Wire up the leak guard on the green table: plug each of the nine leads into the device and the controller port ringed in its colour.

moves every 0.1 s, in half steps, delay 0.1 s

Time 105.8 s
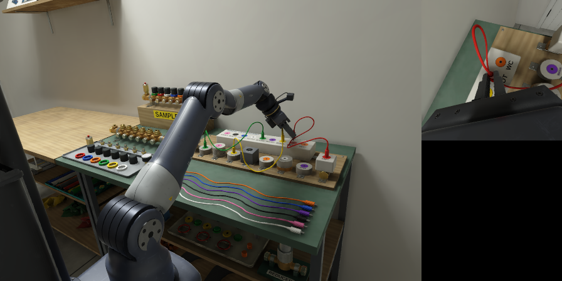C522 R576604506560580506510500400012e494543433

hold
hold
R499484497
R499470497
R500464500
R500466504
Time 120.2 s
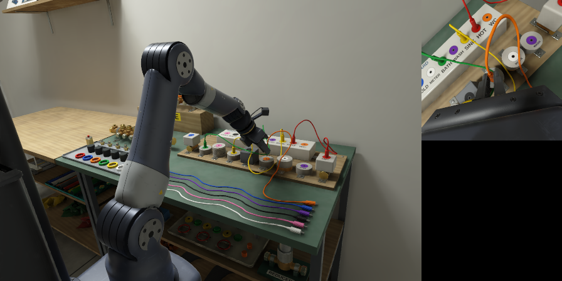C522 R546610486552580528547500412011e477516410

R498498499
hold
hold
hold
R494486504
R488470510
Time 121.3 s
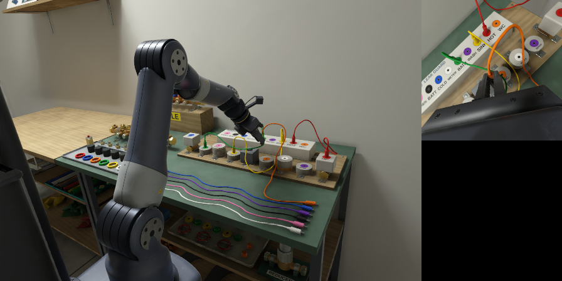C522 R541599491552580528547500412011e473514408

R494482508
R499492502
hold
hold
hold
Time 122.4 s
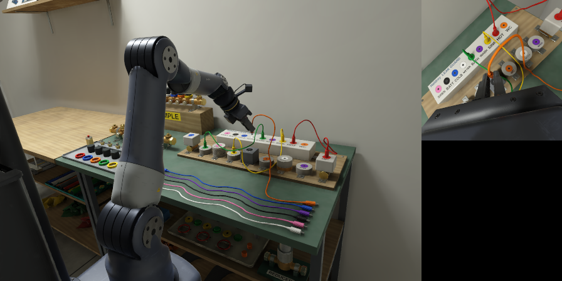C522 R532589496552580528547500412011e469512407

R496484500
hold
R501498498
hold
hold
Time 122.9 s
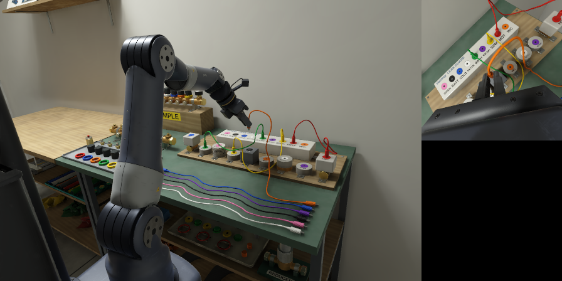C522 R531585496552580528547500412011e468511406

hold
R519500485
R541502472
R562508462
R567516460
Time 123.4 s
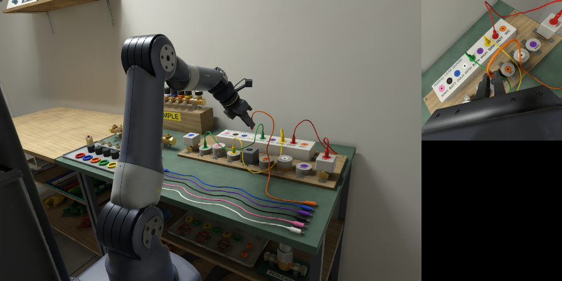C522 R533586494552580528547500412011e469511405

R555538467
R537560476
R515576488
R498578495
R489566499
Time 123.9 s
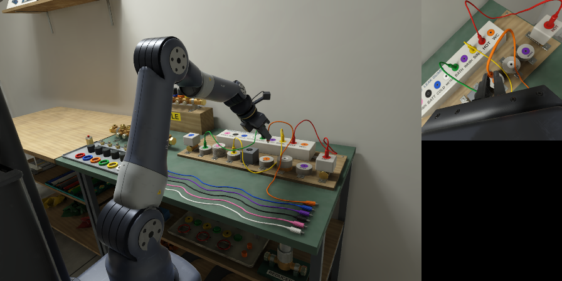C522 R547598487552580528547501412011e475513406

R487546498
R492524498
R496510498
hold
hold
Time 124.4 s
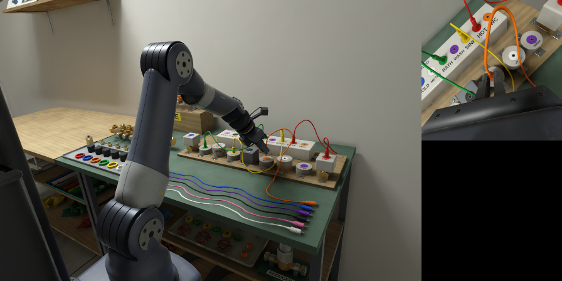C522 R545609486552580528547501412011e477515410

hold
R503504499
R504510497
R504514497
R501514498
R500516500
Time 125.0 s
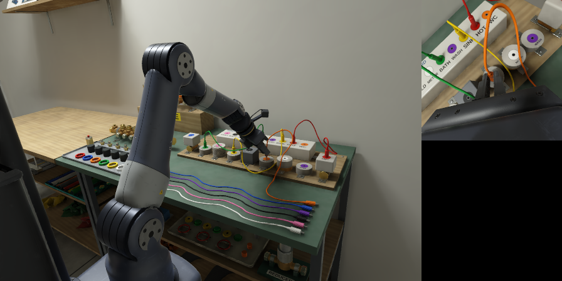C522 R545612486552580528547501412011e477516411

R501518498
R501522498
R501526498
R501526498
R501530498
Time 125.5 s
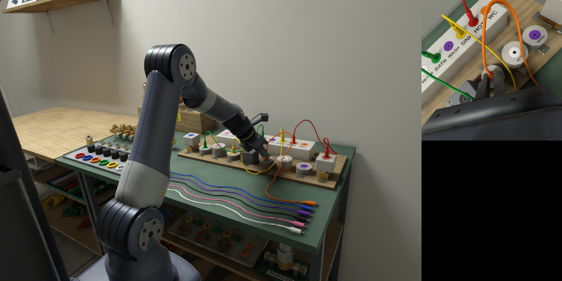C522 R545615486553579529547501412011e478517412

R501532498
R501530498
R501520498
R501512498
R501504498
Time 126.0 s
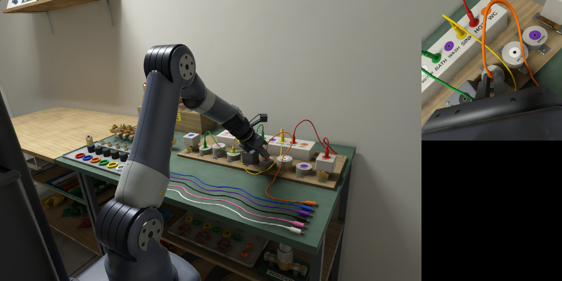C522 R545615487554579530547501412011e478517412

R501500498
R501498498
hold
hold
R499498497500500500513
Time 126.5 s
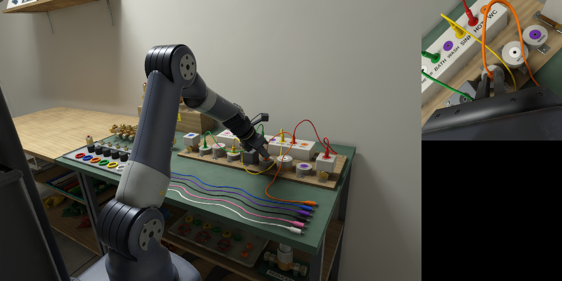C522 R545615487552580528547501412011e478517412

hold
hold
hold
R497490496
R494476495
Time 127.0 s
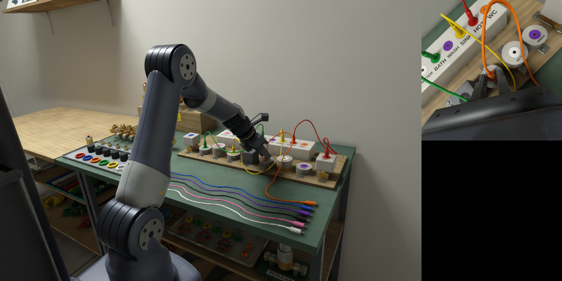C522 R545615486552580528547501412024e478517412

R487454491
R480430486
R480412478500498500500
R485402472498494504500
R491410469494488508500
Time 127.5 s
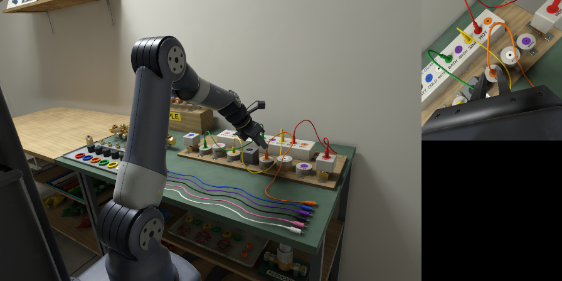C522 R542600484552580529548500412024e472511404

R496428469491478513500
R499442466489470517500
R502450461486464520500
R506456458481460520500
R508464454478456520500
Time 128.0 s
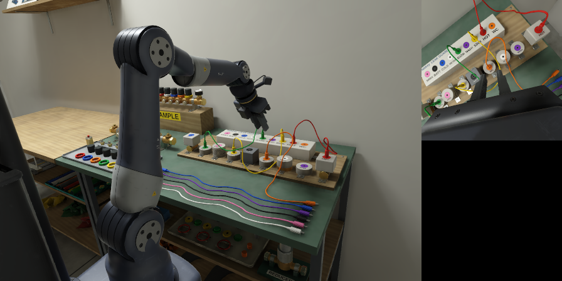C522 R541581475535588531565500424024e470507392

R511472452477454519500
R512482450474454516500
R512492450472454515500
R516496447470454514500
R517502448470454510500
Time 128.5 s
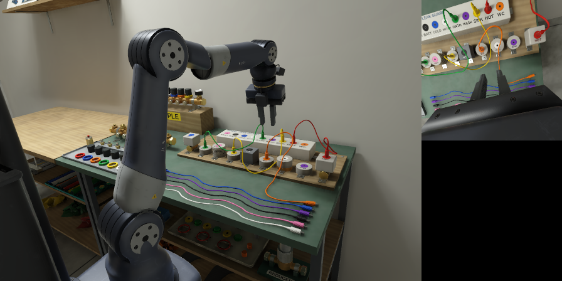C522 R543575464511597521589500454024e477509394

R517508450468454506500
R516514452469454504500
R517518450468454502500
R517522450467454499500
R517524453468454497500
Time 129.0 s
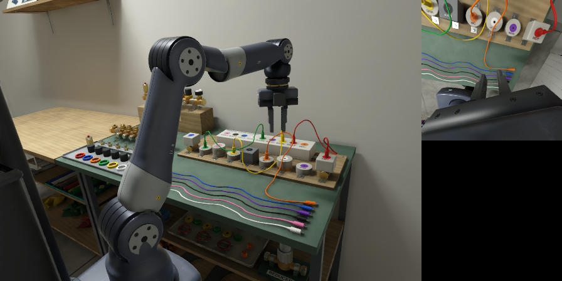C522 R548577449500600491600500500024e484513398

R518530455470456493500
R517534457471456492500
R515536458470454489500
R514538460471454485500
R514542464472454484500
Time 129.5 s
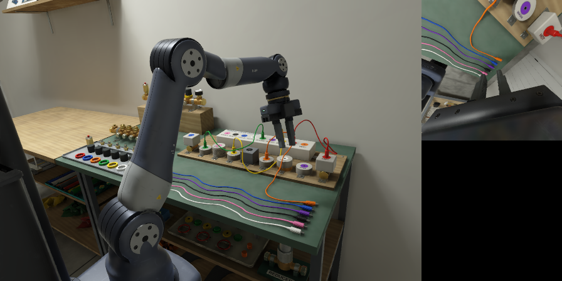C522 R553586437515593466591500542024e484514400

R515544467474454480500
R514548469475456478500
R511552470478456477500
R511554474481456475500
R511558479482454473500
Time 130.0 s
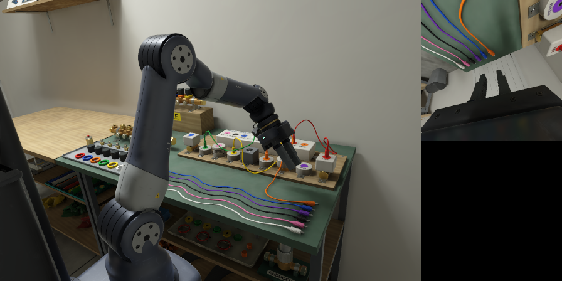C522 R557597429544579458568500573024e479511399

R507554486486458475500
R505546491489466478500
R502538496494478486500
R501534498496488494500
R499524497
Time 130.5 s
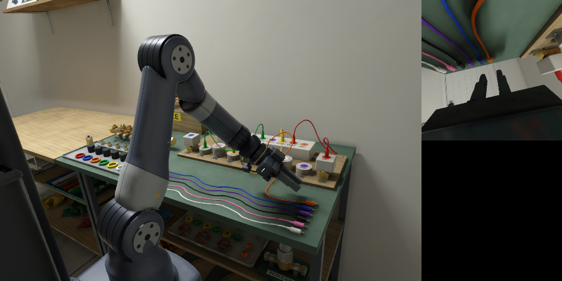C522 R559612425574561472536500593024e479512401

R499514497
hold
R501500498
hold
hold
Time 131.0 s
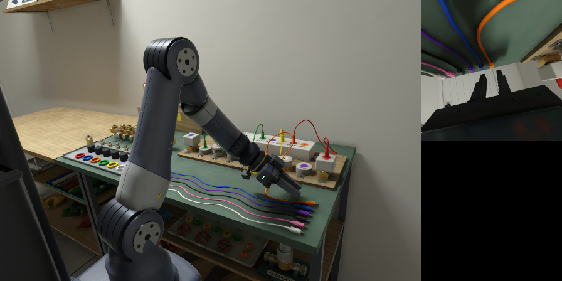C522 R559616425575560473534500594024e481513402

hold
R517510493500500500494
R535522489
R540532487500502500500
R532532490
R520526492
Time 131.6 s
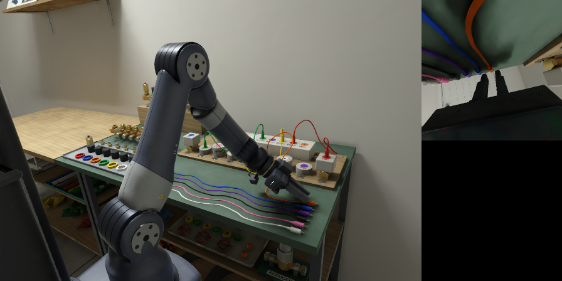C522 R566621423575560472535500594018e486516404

R508516497
R501508498
hold
hold
R499500497500500500482
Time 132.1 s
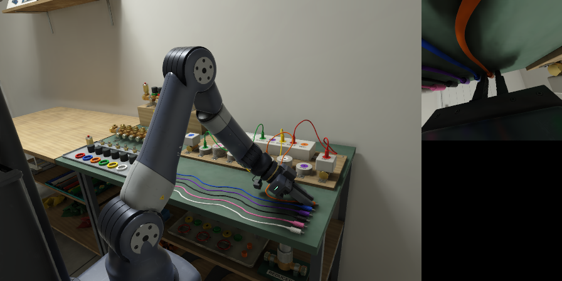C522 R567625422575560472535500594018e489519406

hold
R500500500
hold
R500488500
R501468503502500501500
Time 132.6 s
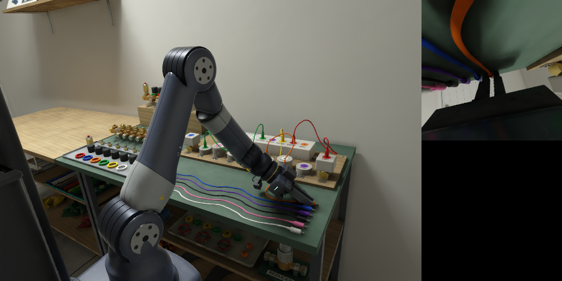C522 R567624422575560472535500594011e489519406

R502446505503504504500
R502430510503510511500
R503420517508516520500
R505416525513524527500
R506418532518528531500
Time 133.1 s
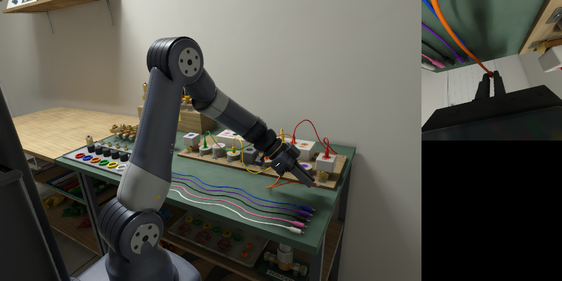C522 R568608426565569468543500590011e483513400

R507420539523530534500
R509426543527532536500
R510434546527534534500
R509440547528534532500
R511444548531534532500
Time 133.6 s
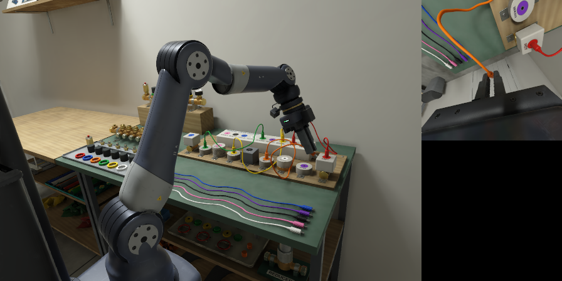C522 R570589436534589471566500575011e488515400

R514452548535534529500
R514456548536534525500
R513462549537534524500
R514468552539534520500
R516474553540534518500
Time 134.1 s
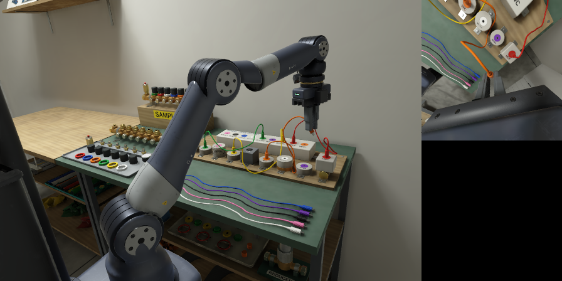C522 R574576451501600499588500547011e502526405

R515478555541534516500
R517486560543534513500
R517492563542534510500
R519502568543534508500
R520514575545534505500
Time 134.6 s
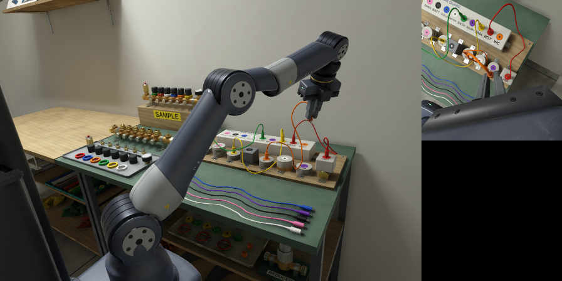C522 R579572467493593537599500517011e510532404

R521530582539530502500
R523552592528522498500
R522574594516512499500
R515592589507506499500
R509592565
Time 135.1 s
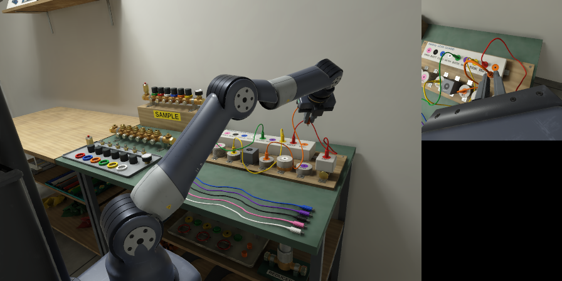C522 R584583489501580560600501497011e512536408

R502580544
R500556522
R500536509
R500520500
R498508499
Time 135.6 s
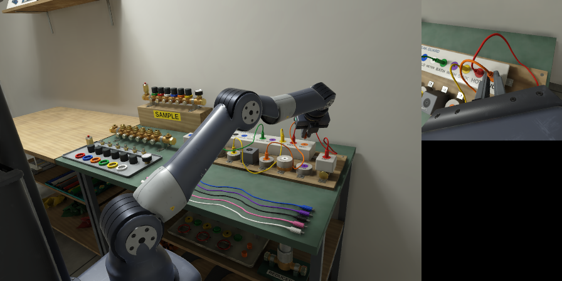C522 R585602500502580560600501496011e515546415

R498500499
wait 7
R498498499
hold
hold
R498504499
R497510501
R497514501
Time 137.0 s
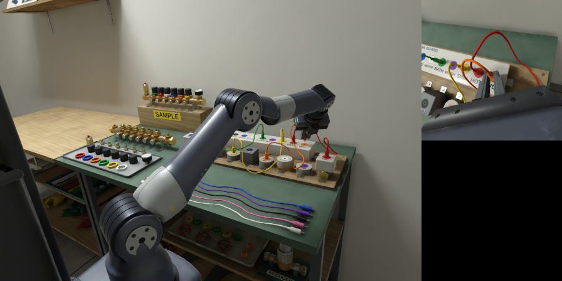C522 R585604500502580560600501496011e516546416

R498514499
R499516497
R499518497
R499524497
R499532497
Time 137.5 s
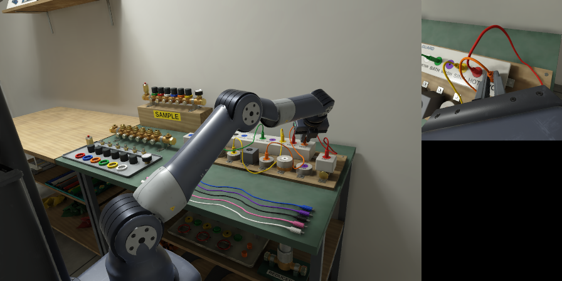C522 R585607500502579561600500496011e516547416

R499536497
R499540497
hold
R498532499
R498522499
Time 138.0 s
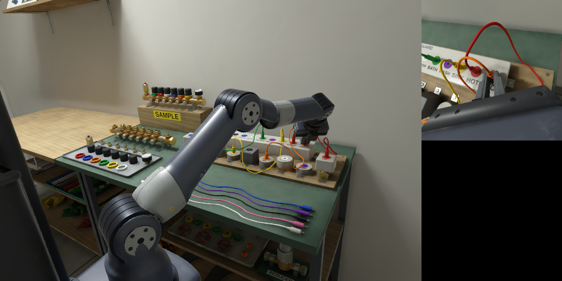C522 R585609500503578563600499496011e516546416

R496510498
R496504498
R496496498
hold
hold
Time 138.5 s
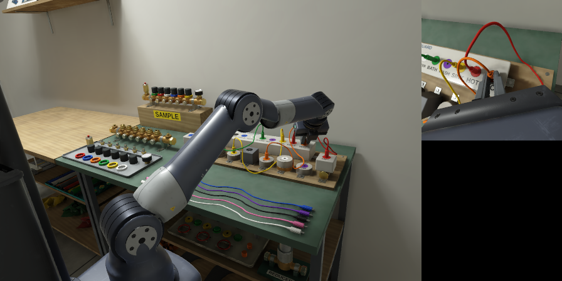C522 R585609500502579561600500496011e516547416

R496496498500500500513
hold
hold
hold
R499496497
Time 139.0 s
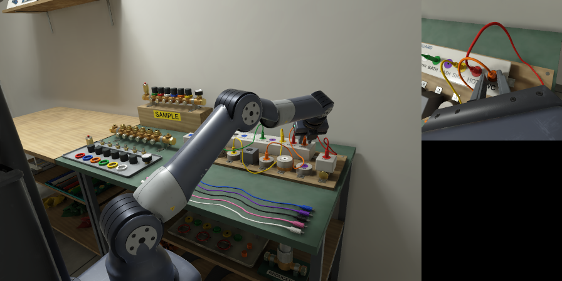C522 R585608500502580560600500496024e516546416

R499484493
R498466486
R495444479496504500500
R489424474491512500500
R472406475483524503500
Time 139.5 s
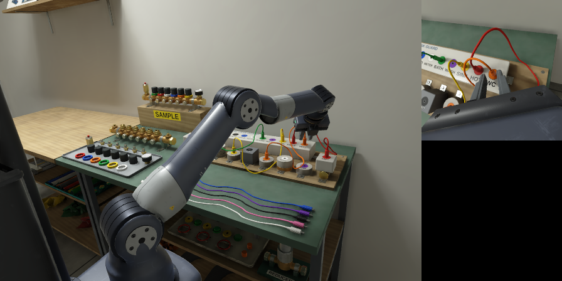C522 R585604498502580560600500496024e514543414

R455400473475536505500
R438410477470540507500
R424424481468542510500
R413442485469544513500
R404456487470544514500
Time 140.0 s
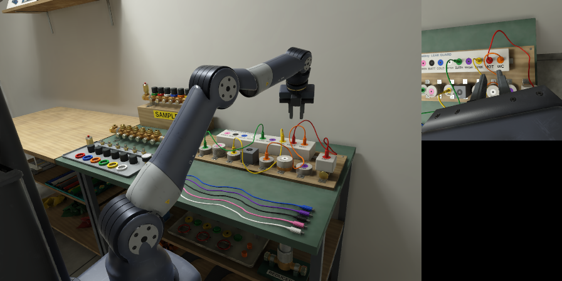C522 R572578491513592537594501465024e501530414

R394468488471542517500
R386478489474542520500
R381488491475544523500
R376498493476544526500
R375506495479542528500
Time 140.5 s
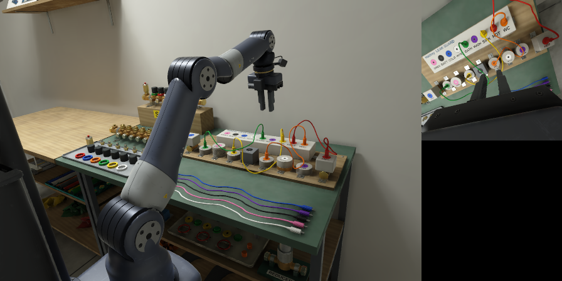C522 R544570488507599508572500430024e488525418

R375512495481542528500
R372520495484542532500
R374528496485542533500
R374534496488542532500
R376538497492542534500
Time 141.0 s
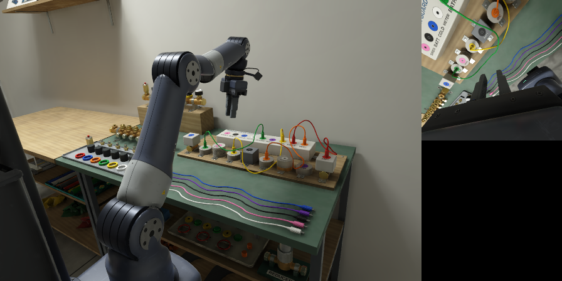C522 R510574487481598493538500408024e479521418

R377544498493544535500
R384548499496542534500
R386554498500544536500
R393558499502544535500
R403562500505544534500
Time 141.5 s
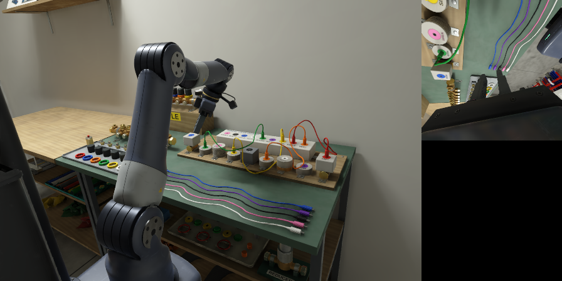C522 R478586486451587501499500400024e472515412

R412566500508542533500
R425570502512542533500
R436572501513542531500
R457566501513538527500
R475556501510530521500
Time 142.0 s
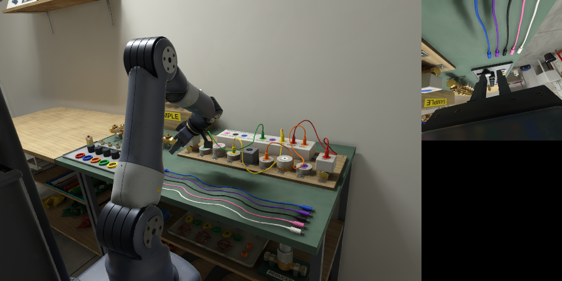C522 R456604486433569529460500408024e468512408

R489546499507520513500
R496534498
R499520497
R500510500
hold
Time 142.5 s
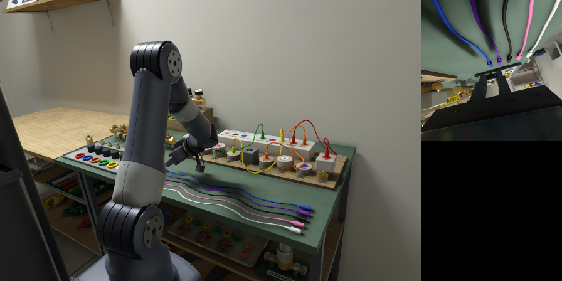C522 R452616487432560543447500415024e470515412

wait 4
R501500498
hold
hold
hold
R487510509500500500494
R471520521
R466530523
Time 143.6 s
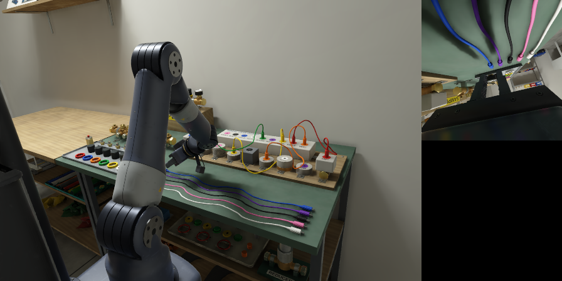C522 R452616487432560543447500415024e470516413

R470532519500502500500
R481528511
R492518503
R500508500
hold
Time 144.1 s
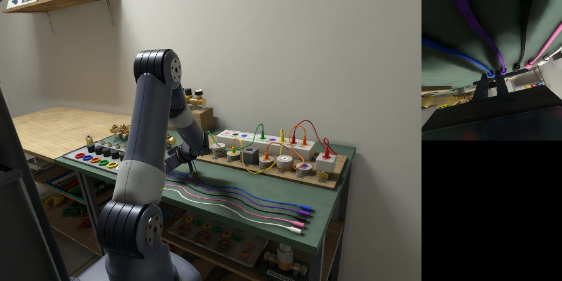C522 R445624492433560543446500416018e469520420

R501500498
hold
R501500498500500500482
hold
hold
hold
